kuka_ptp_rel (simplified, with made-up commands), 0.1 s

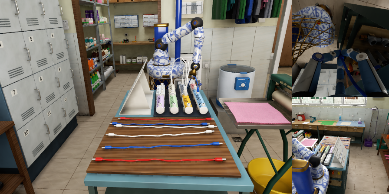R joints -70 55 -12 128 -19 9 101, 252 206 726, 10 -26 -96, 93 -32 19, 9, tips 0 -11 145, 11 6 146, -12 7 146. Torso joints 562. Base. Camera 1825 9 1345, -92 -8 -37, -7 100 -4

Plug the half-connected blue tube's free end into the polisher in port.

PTP_REL {A1 2.16, A2 -5.53, A3 1.25, A4 2.20, A5 -0.56, A6 2.50, A7 -2.70}
GRIP(12.9)
